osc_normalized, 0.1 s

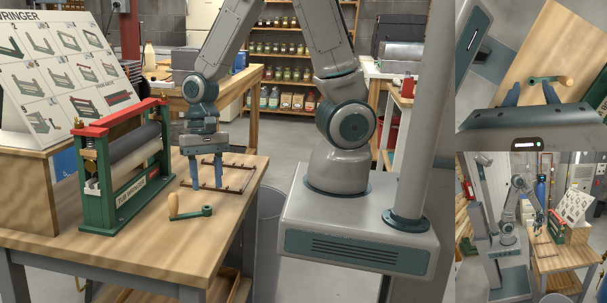R 357 115 83, -15 21 -97, 81 58 0, 46. Base. Camera 92 895 461, 25 -91 -34, -96 -27 2

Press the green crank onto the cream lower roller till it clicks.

[0.004, 0.002, -0.067, 0.000, 0.000, 0.000, 0.17, 0.000, 0.000, 0.000]
